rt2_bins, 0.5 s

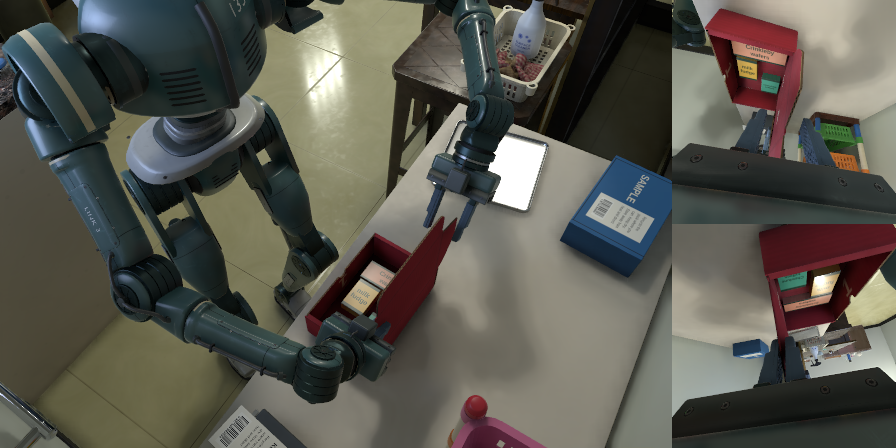R 523 -17 875, -17 75 -64, -97 -23 0, 6. L 479 181 927, 17 -59 -79, 97 23 3, 46. Base. Camera 796 -312 1734, -46 36 -81, 66 75 -4

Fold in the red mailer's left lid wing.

0 128 128 128 128 128 128 252 158 153 132 181 135 131 149 128 128 128
